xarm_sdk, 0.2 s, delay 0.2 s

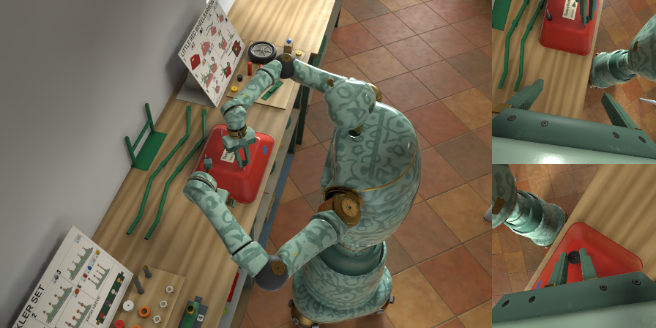R 458 22 961, -25 24 -94, 70 71 0, 22. L 469 291 1107, 0 -43 -90, -100 1 0, 110. Base. Camera 139 1039 2391, 17 -57 -80, -96 -29 0
right.set_servo_cartesian([458.5, 21.9, 961.0, -179.9, -20.4, 135.3])
right.set_gripper_position(173)
left.set_servo_cartesian([469.0, 290.6, 1107.3, -179.9, -25.3, -90.5])
left.set_gripper_position(850)
base.move(0.0, 0.0, 0.0)

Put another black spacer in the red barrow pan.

right.set_servo_cartesian([457.9, 22.2, 957.7, -179.9, -20.4, 135.3])
right.set_gripper_position(4)
left.set_servo_cartesian([468.9, 290.4, 1107.4, -179.9, -25.3, -90.5])
